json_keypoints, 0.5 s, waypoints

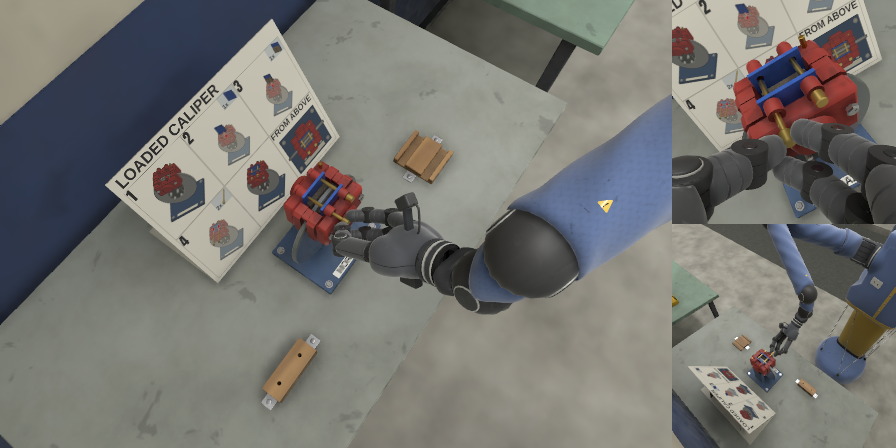R 819 -170 225, 77 3 -64, -29 -88 -39, 0, tips 0 -10 176, 15 14 178, -15 2 175. Base. Camera 636 44 926, 27 -27 -92, -73 -68 -1
{"arm": {"points": [726.9, -172.9, 301.2, 822.3, -160.8, 228.6, 816.5, -178.3, 220.9], "thumb": [0.0, -9.8, 175.9], "index": [15.2, 14.2, 178.0], "middle": [-15.2, 2.3, 175.0]}, "base": [0.0, 0.0, 0.000]}

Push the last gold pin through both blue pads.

{"arm": {"points": [732.6, -172.6, 301.8, 828.0, -160.5, 229.3, 822.2, -178.1, 221.6], "thumb": [0.0, -11.7, 176.1], "index": [15.2, 15.7, 178.0], "middle": [-15.2, 4.1, 175.2]}}
